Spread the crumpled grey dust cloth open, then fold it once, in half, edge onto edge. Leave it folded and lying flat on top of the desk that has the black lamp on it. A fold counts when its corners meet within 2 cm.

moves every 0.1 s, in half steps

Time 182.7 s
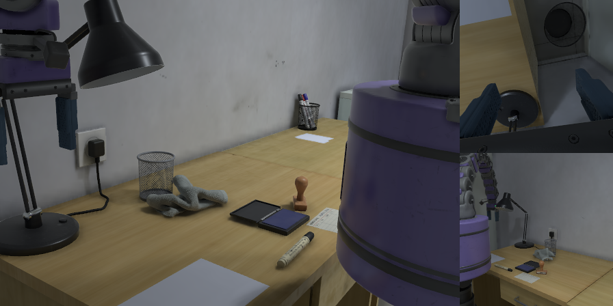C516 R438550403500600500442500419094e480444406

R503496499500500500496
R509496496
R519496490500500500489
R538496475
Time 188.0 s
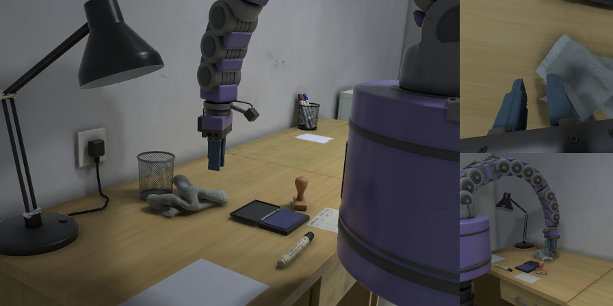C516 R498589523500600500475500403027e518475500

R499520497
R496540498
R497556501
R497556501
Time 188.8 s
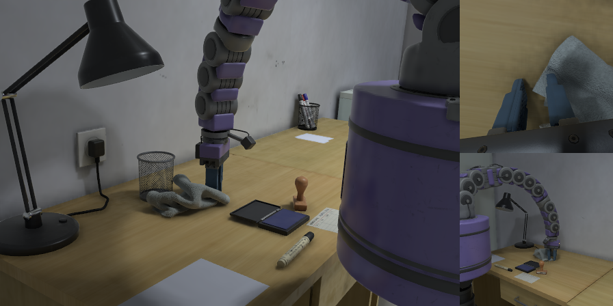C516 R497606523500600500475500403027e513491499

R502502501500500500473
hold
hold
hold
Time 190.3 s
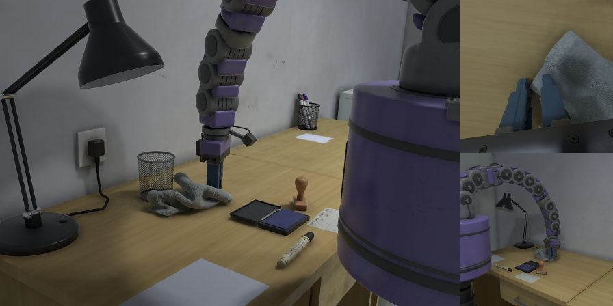C516 R497604524500600500475500403022e514489500

R504474505
R505480503
R504488500
hold
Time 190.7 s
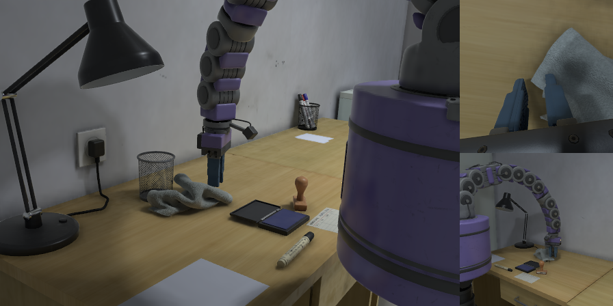C516 R498600525500600500475500403024e515486500

R501496498
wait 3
R503500499500504500500
R502502501500510500500
R501506503500516500500
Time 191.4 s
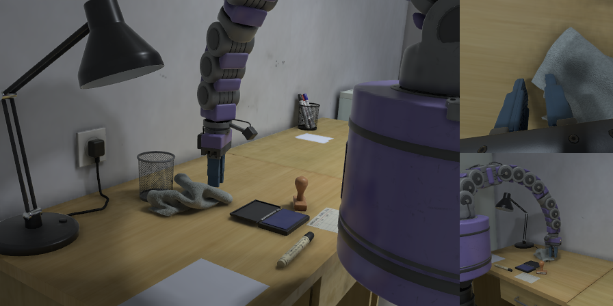C516 R498601525500600500472500404024e515487500

R501510503501520498500
R503516504501516498500
R501518503502512501500
R501520503
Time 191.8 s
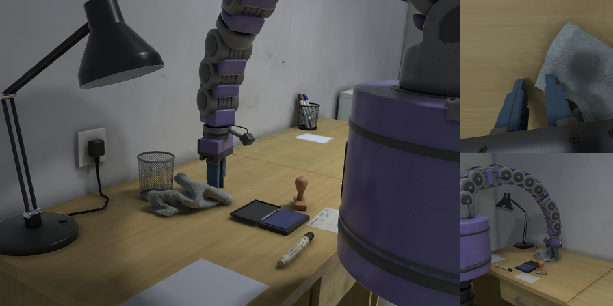C516 R498605526500600500461500408024e514491500

R501518498
R501512498
R502506496500500500476
hold
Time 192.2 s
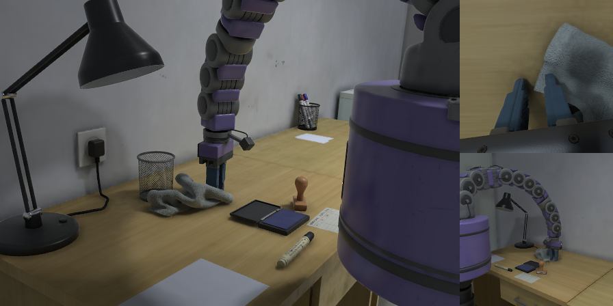C516 R498607526499600500460500408019e513493500

R503508499
hold
hold
hold
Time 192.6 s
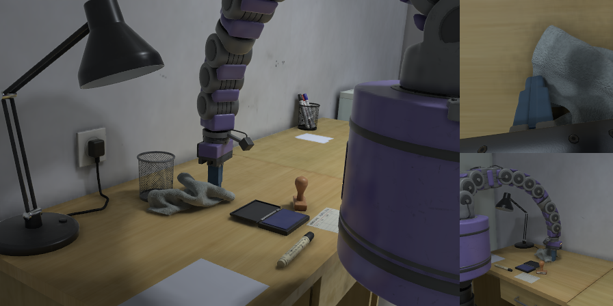C516 R497607526499600500460500408000e513493500

hold
hold
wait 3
R506496501501498498500
R506484501501494498510
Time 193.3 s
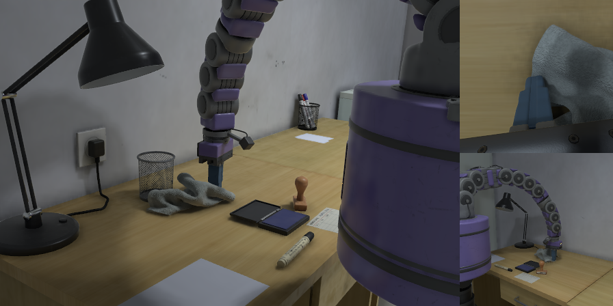C516 R498606526500600500461500408000e513492500

R505476503500488500506
R505472503500480500506
R504476502500468500500
R504484502500456500506
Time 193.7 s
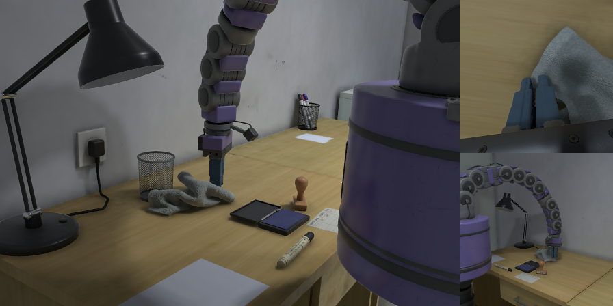C516 R498602527500600500479500402012e515488501

R504488502500452500500
R504490502500450500506
R504490502500448500500
R504490500500448500505
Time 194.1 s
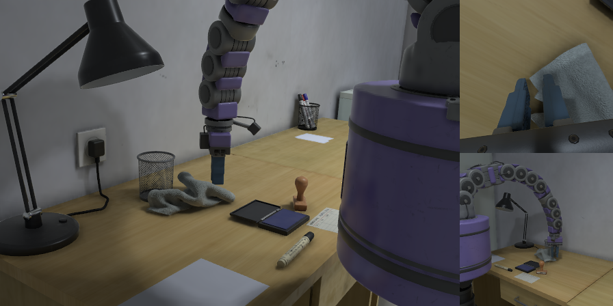C516 R499600528500600500517500402024e516485503

R504490500500454500500
R502490501500460500500
R501492503500470500500
R502494501500482500500
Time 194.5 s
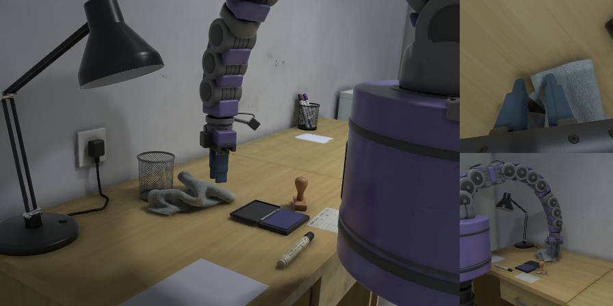C516 R499599528500600500543500410025e516484504

R503496499500492500500
R501496498
hold
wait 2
R502500501498498499500
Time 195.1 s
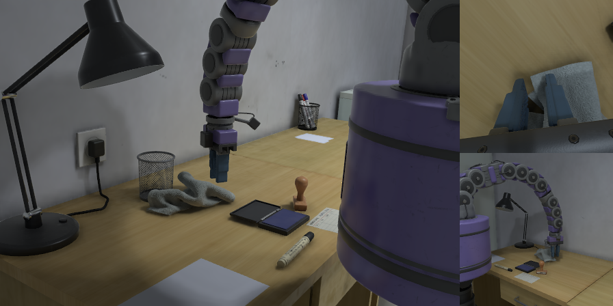C516 R499599528500600500545500411025e516484504

R502504501495494497500
R504512502491490495500
R504520502488488494500
R502522505489488494500
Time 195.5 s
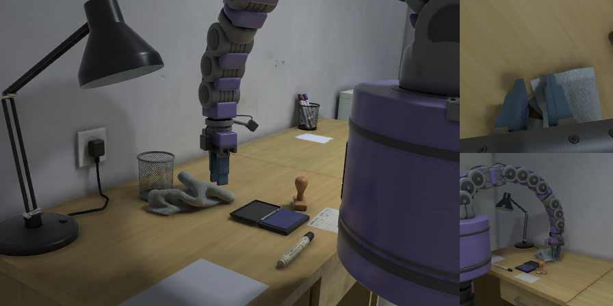C516 R500602529504600494550493414025e515489506

R500522500493492496500
R500522500
R502520496
R502510496
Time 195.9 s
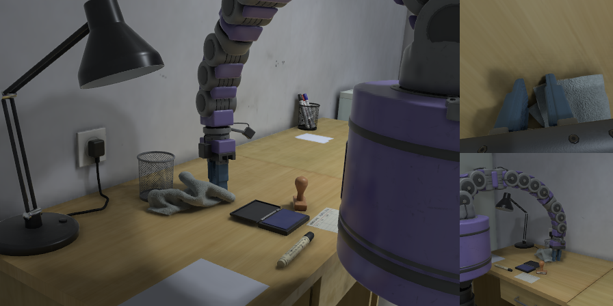C516 R500607530506599491553489416025e513495507

R501502498500500500475
hold
R501502498
hold
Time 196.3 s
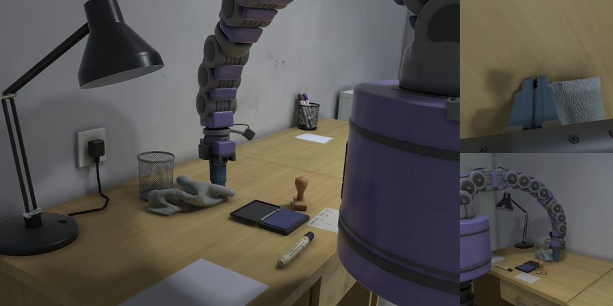C516 R500607530506599491553489416003e513496507

hold
hold
hold
hold
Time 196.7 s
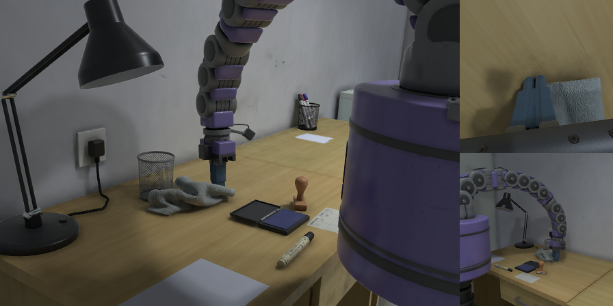C516 R500607530506599491553489416002e513496507

hold
hold
hold
R502490496502502501500
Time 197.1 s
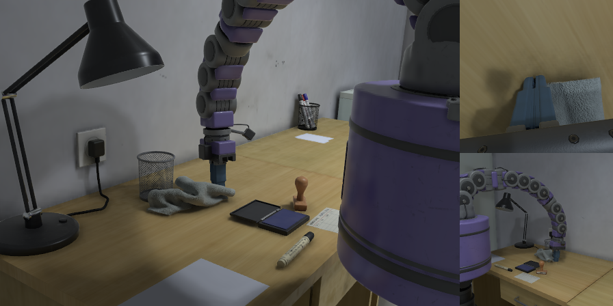C516 R500607530506599491553489416002e513496507

R501472494504504502500
R501444489505508503500
R501418489509512505500
R501400485509514505500
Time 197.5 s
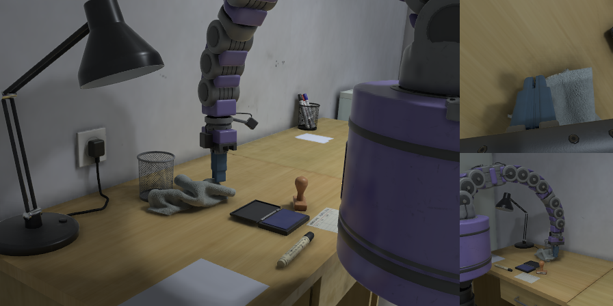C516 R500597528503600495549494413002e516483505

R501392485509516505500
R501390489507518504500
R505390494504520502500
R505388498500522500500
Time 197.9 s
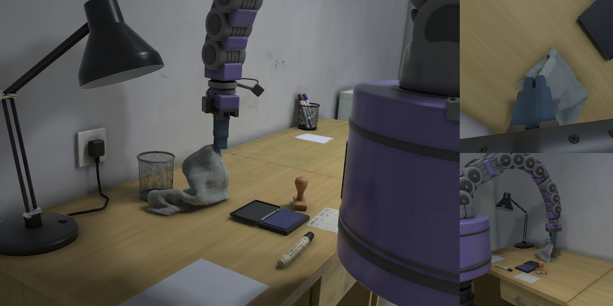C516 R500574526499600501538501407002e522461501

R507390499498524499500
R507388504498526499500
R510392507499526497500
R514394521501526498500
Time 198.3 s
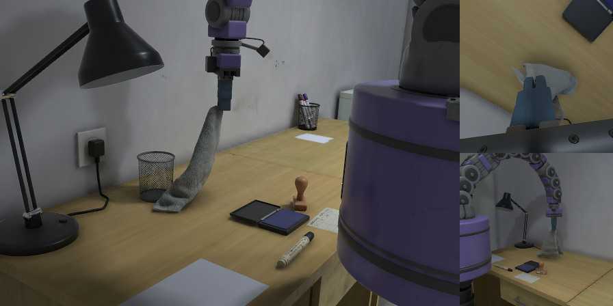C516 R502551527499600501521501402002e528443497

R523402534498526499500
R529410553500526500500
R535420568500526500500
R542434576500526500500
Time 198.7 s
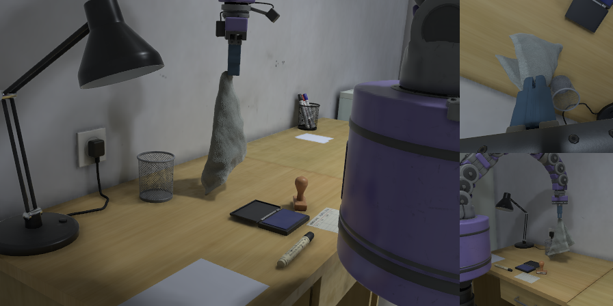C516 R508532537500600500502500400002e535433499

R547446583502524501500
R554460587506522501500
R558470588512520504500
R562484589515518506500
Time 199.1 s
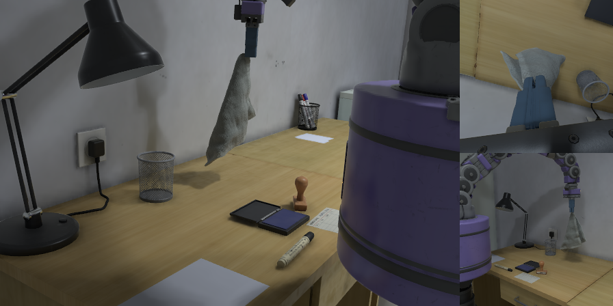C516 R518523556498600504486503401002e543433506

R565496588518518505500
R565500588518518505500e533534528
R565498588517518506500
R562498580516516504500
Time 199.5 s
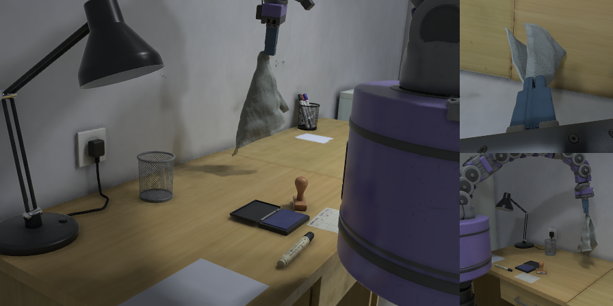C516 R532523575495599514473513405002e551439513

R555498571516514504500
R539500552512510504500
R524496533508508502500
R510496512
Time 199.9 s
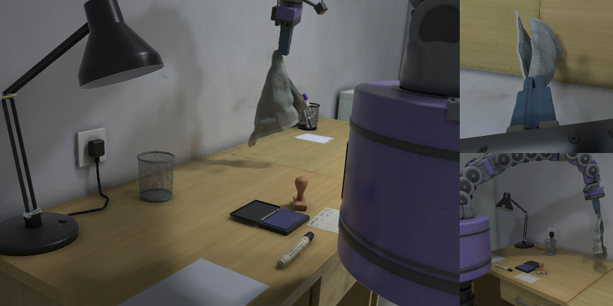C516 R542523587494597522465519408002e555444517

hold
R500498496502500501500
hold
hold
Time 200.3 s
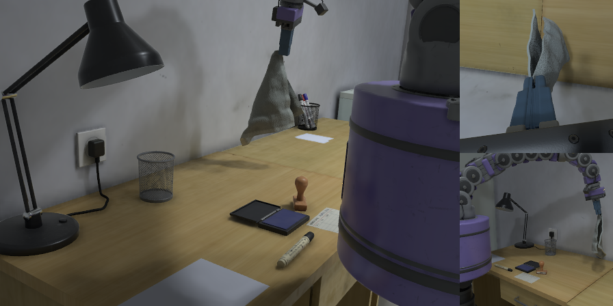C516 R542523588494597523464520409002e555444517

hold
hold
hold
hold
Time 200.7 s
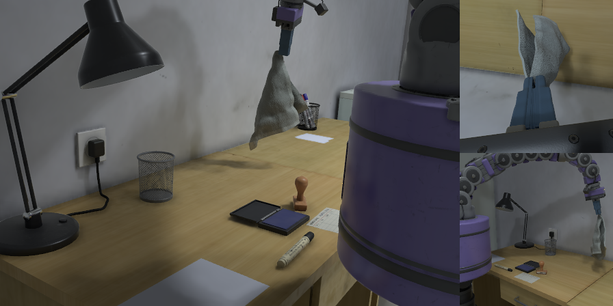C516 R542523588494597523465520409002e555444517

hold
hold
hold
hold
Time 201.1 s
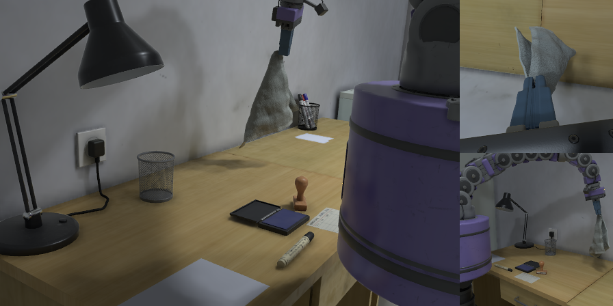C516 R542523588494597523465520409002e555444517

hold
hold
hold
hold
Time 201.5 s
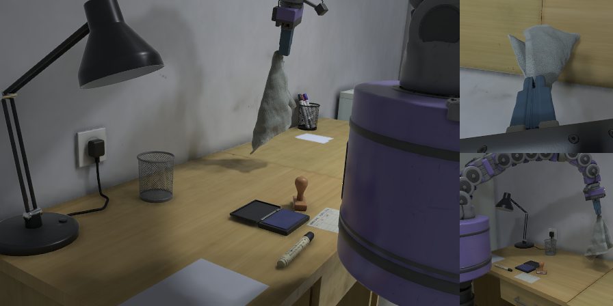C516 R542523588494597523465520409002e555444517

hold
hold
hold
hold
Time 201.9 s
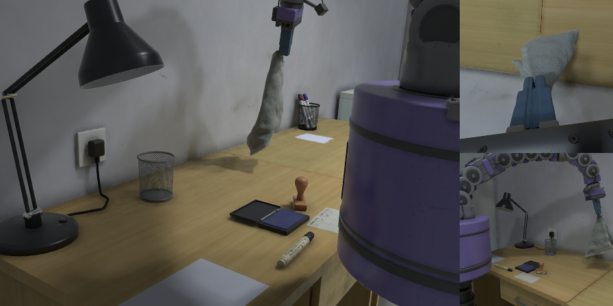C516 R542523588494597523465520409002e555444517

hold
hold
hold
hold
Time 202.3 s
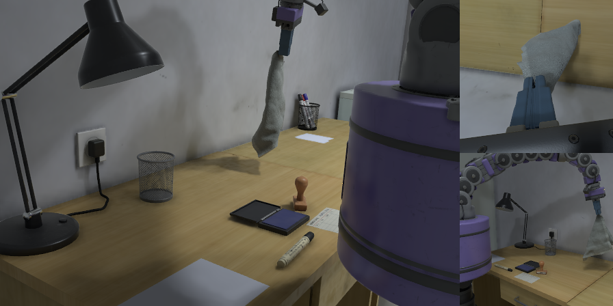C516 R542523588494597523465520409002e555444517

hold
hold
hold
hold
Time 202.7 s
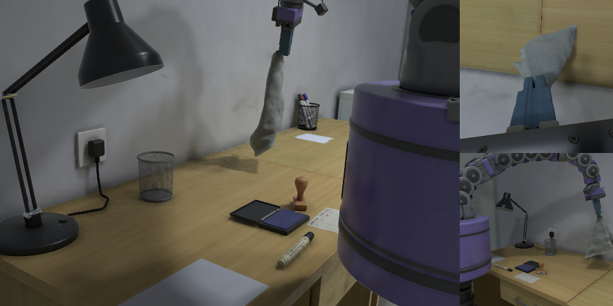C516 R542523588494597523465520409002e555444517

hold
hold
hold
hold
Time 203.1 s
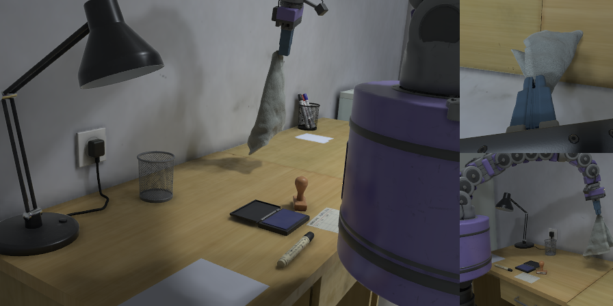C516 R542523588494597523465520409002e555444517

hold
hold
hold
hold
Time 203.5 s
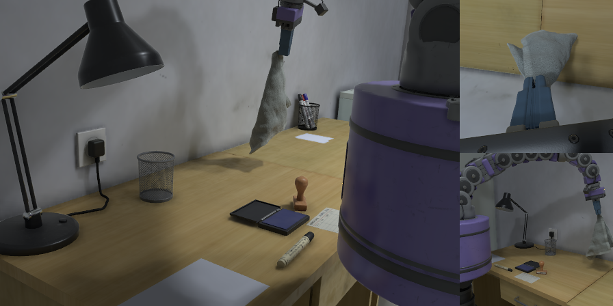C516 R542523588494597523465520409002e555444517

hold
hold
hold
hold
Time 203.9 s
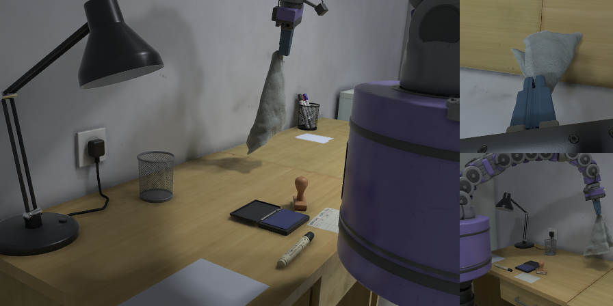C516 R542523588494597523465520409002e555444517

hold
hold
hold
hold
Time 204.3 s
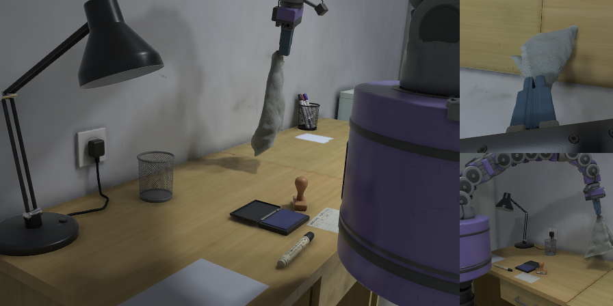C516 R542523588494597523465520409002e555444517

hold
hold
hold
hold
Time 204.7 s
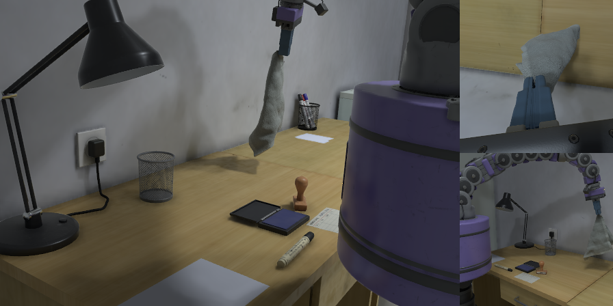C516 R542523588494597523465520409002e555444517

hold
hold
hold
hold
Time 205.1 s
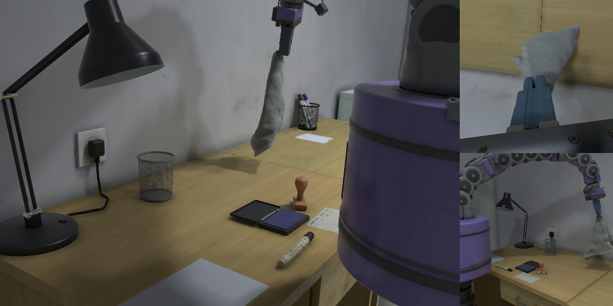C516 R542523588494597523465520409002e555444517

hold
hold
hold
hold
